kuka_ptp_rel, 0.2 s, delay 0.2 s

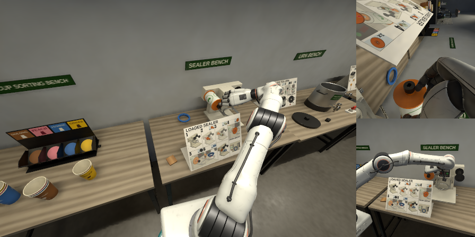R joints 47 56 48 23 110 154, 720 -375 270, 77 10 -63, -12 99 0, 39, tips 21 26 176, 19 112 178, 9 62 105, -14 57 94, -30 55 84. Torso joints 556. Base. Camera 23 137 829, 72 -16 -67, -21 -98 0

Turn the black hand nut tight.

PTP_REL {A1 -1.31, A2 -4.26, A3 9.33, A4 3.01, A5 -5.15, A6 -1.21}
GRIP(34.7)
SET_index({index_x -1.0, index_y 7.7, index_z 1.2})
